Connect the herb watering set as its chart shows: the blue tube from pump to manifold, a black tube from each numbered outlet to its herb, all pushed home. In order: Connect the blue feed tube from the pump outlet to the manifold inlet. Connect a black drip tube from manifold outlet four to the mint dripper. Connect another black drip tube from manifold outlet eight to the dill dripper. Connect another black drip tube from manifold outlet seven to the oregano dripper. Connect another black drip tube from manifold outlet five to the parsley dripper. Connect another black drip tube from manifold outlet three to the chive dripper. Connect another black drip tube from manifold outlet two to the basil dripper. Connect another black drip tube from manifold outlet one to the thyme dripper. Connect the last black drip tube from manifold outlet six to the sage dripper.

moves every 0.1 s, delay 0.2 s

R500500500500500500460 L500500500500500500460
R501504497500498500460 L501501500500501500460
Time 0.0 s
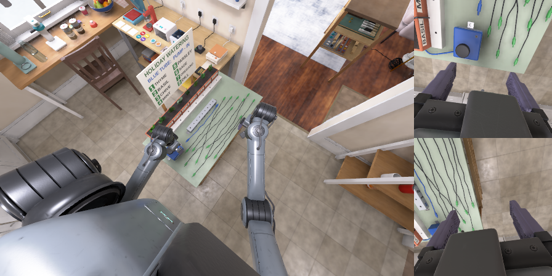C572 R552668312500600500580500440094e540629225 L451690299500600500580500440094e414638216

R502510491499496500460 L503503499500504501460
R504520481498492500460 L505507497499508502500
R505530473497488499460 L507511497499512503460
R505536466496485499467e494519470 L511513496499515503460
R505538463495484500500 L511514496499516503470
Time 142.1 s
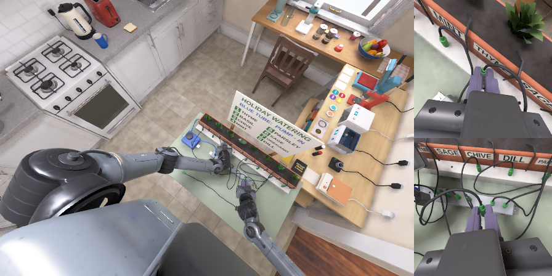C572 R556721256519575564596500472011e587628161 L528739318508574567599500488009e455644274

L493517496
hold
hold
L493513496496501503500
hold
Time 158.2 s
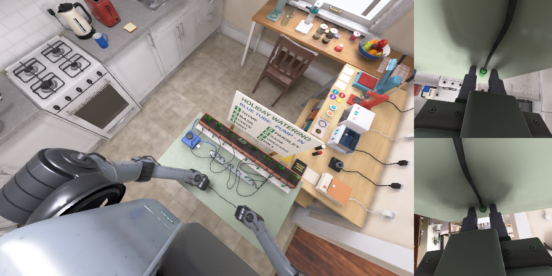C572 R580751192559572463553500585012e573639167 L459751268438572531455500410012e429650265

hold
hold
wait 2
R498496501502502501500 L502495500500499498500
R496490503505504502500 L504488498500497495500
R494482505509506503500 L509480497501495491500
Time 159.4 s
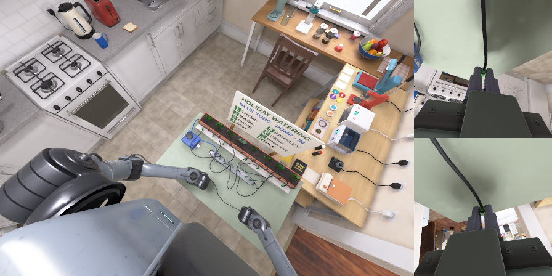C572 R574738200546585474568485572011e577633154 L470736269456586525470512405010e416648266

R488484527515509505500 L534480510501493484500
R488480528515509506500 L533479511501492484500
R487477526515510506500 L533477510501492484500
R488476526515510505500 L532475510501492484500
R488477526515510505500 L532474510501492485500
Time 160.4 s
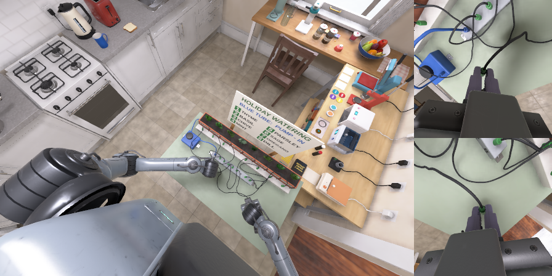C572 R560718229523596514592473529011e577629144 L507712281506597522510522403010e414647270

R487497526515509506500 L531494511501492484500
R488498524515509506500 L531496512501492484500
R488499525515510505500 L530498515501493484500
R488499525515510505500 L529501518500493484500
R488498525515509505500 L528503519500492484500
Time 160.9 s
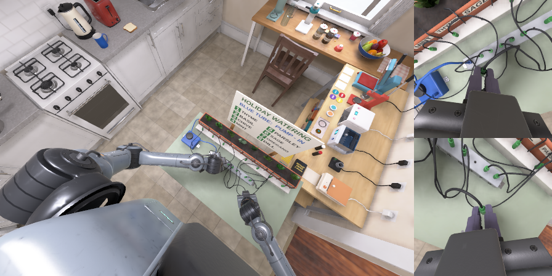C572 R554716241519592535597478506011e578630147 L522709287528592527529518406010e417645279

R491498524515509505500 L528505519501492484500
R497502523515510505500 L526512519501492484500
R503507523515510505500 L524520518501492484500
R508515522515509505500 L522527515501493484500
R512521522514508505500 L519530514501493486500e519504492
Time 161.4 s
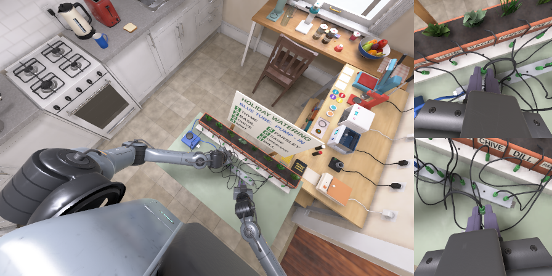C572 R551718256519579558598491481010e573634149 L538716298552578535549506413010e423645280

R512525521511507504500 L516530512501495489500
R510526520508505503500 L515527510501497493500
R506522514504503502500e493509517 L511521507500498497500
R504515508 L507513503
R502507504 L502506501
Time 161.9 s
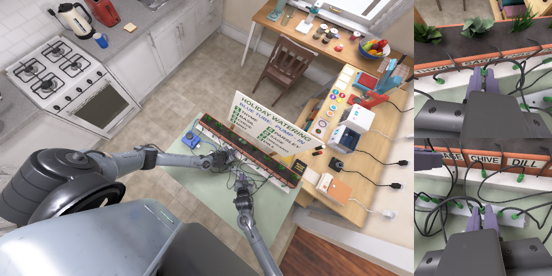C572 R556731266520571568596500471010e566641157 L546730304560570540555500417010e435647276

hold
hold
hold
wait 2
L508501497
L514502495
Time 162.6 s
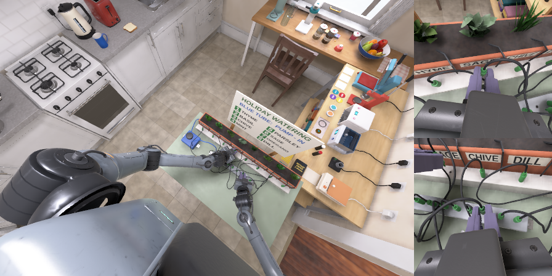C572 R557732266520571567596500471010e566641159 L546730304560570539555500417010e436647276

L512507496
R500501500 L503513499
R500507500 L496513501
R501513500 L495509502
R500513500 L492505503
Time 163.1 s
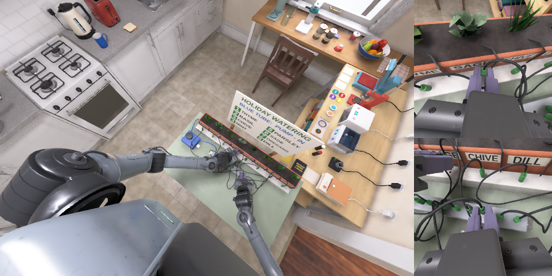C572 R557732266520571567596500471010e565642159 L550734303560570539555500417010e442647273

R500511500 L491502503
R499508500 L493502502
R500507500 L498504501
R500507499499500500500 L500506500
R499507499 L499507499500500501500
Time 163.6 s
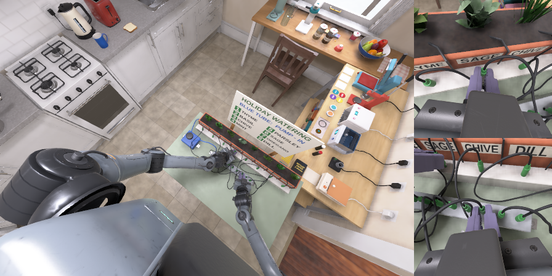C572 R557738266520571568596500471010e563643161 L547737304560570539555500417009e441647273

L499506499
L499505499
hold
hold
R499506498498499501500 L498507499
R499508497 L497510498498501502500
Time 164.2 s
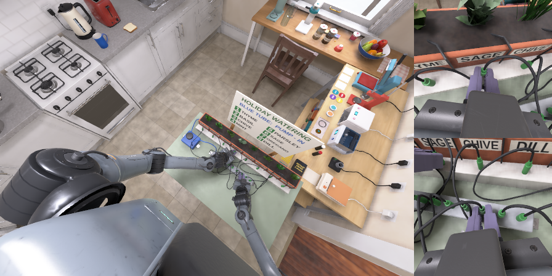C572 R557740266520571568596500471010e562644162 L547738304560570540555500417009e441647273

R498511495497500501500 L495513497
R498513494496500500500 L493515496498500504500
R497516492495499500500 L491519495498500505500
R497518490494499501500 L490521494497501506500
R497516490 L490519494
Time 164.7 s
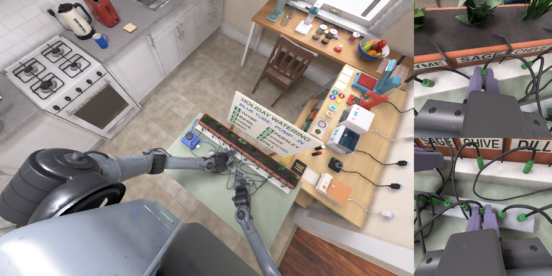C571 R557741266520571567596500472009e561644162 L547740304560570540555500417009e442647272

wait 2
R497516489 L489519494
R497517489494500501500 L489521494497500506500
hold
R497516490 L490519494
R498509494497500501500 L495511497498500503500
R500502499499500500500 L500502500500500500500
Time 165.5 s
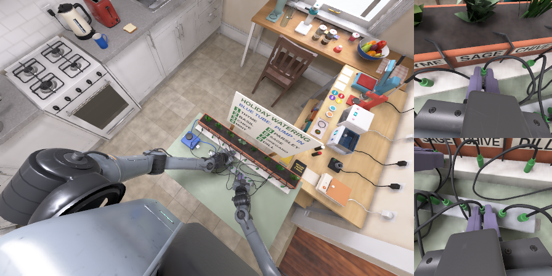C571 R557742266520571567596500472009e561644162 L547740304560570539555500417009e442648272

R500500500500500500500 L501500501
hold
L501500501500500500500
hold
R500500500500499500512 L501500501500500500512
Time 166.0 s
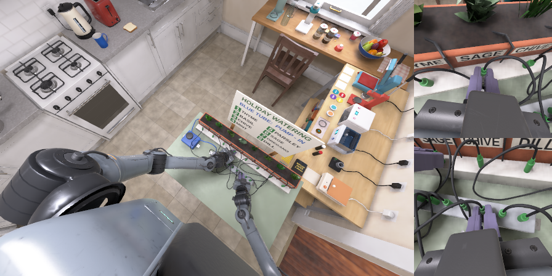C572 R557741266520571567596500472009e562644163 L547739304560570539555500417009e443647272

hold
R500500500500500500500
hold
hold
hold
hold
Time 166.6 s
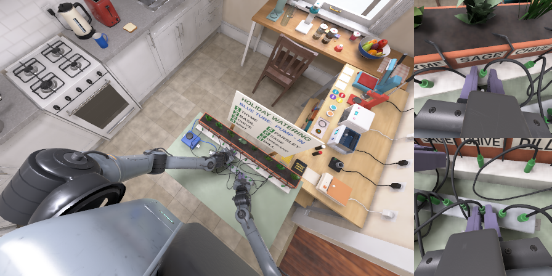C572 R557741266519571567596500472021e562644163 L547740305560570539555500417021e443647272

hold
R499498498 L498496498e495499504
R498495495 L494491496
R497489492499499500500 L485482491499501502500
R497484490497498500500 L477474485498502504500
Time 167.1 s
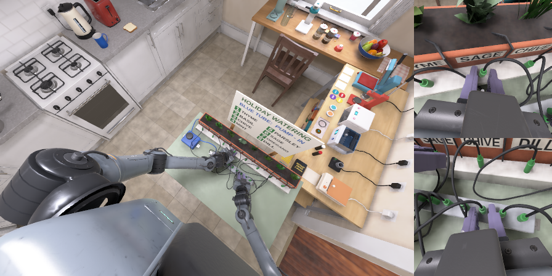C572 R557740266519571567596500472021e562643161 L547738304560570539555500416021e440647274

R498484491495498500500 L476474485498503505500
R499485494495498501500e514491493 L479480487498503506500
R499485496495498501500 L481482488498503506500
R500485494494497500500 L480482487498503506500
R499485488491495501500 L471482482497504509500e473493508
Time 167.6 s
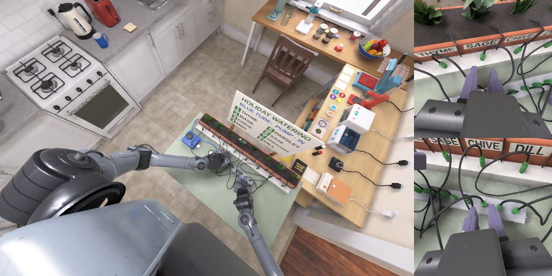C572 R556731261516577562597499476021e569639156 L534725296554577534551502414021e422646277

R501486481488494501500 L463482477496506512500
R504492473487494501500 L458489480495506512500
R504499466486494501500 L455498485495506512500
R504503463485494501500 L452508493495506513500
R504504464486493501500 L449514500495506513500
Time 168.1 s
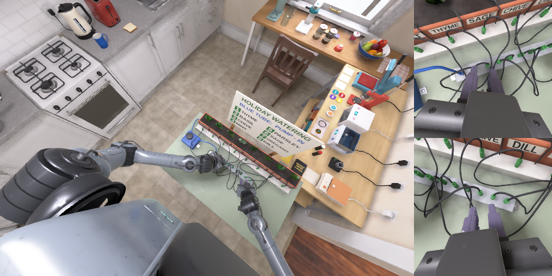C572 R556726251510587548599496486021e577632150 L517718287542587524542504410021e406641279

R504505464486493501500 L448516503495506513500
R504505463486494501500 L447515503495506513500
R504504463486494502500 L448513503495507513500e482491501
R504504463485494502500 L448511503495507513500
R504504464485494501500 L448509503495506513500
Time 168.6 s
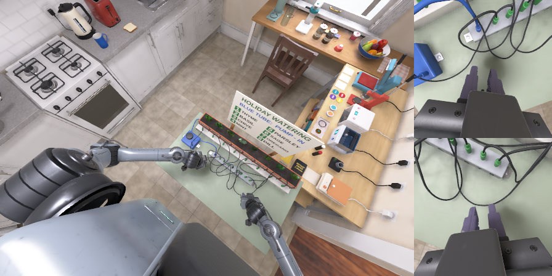C572 R559728228504598521600496500021e582627146 L485725287520597511529505404021e393636278

R504505465486494501500e505498503 L447508503495506513500
R504505466487494501500 L449508503495506513500
R504504470488494501500 L454507503496505512500
R502503478491496501500 L464506501497504509500
R500502487494498501500 L477504501497502506500
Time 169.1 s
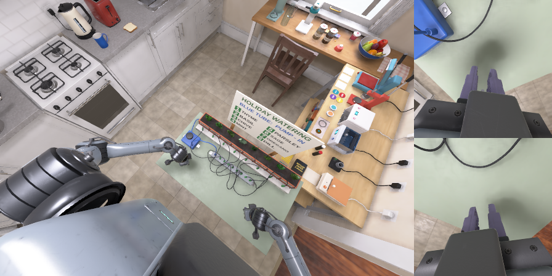C572 R561730211501600499599499511021e584625146 L460729288499600502518502402021e387632279

R500501494497499500500 L489502501498501503500
R501500498
hold
hold
hold
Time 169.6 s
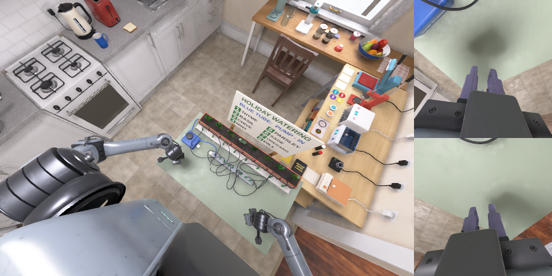C572 R561730206501600491599500515021e584625147 L451730288492600498514499401021e386631279

hold
hold
hold
hold
hold
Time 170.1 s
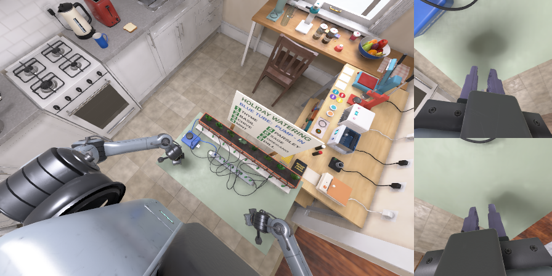C572 R561730206501600491599500515021e584626147 L451730288492600498514500401021e386631279

hold
hold
hold
hold
hold
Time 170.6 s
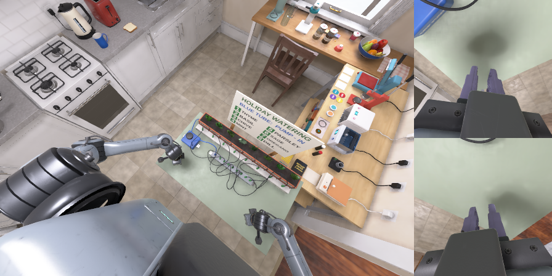C572 R561730206501600491599500515021e583626147 L451730288492600498514500401021e386631279

done
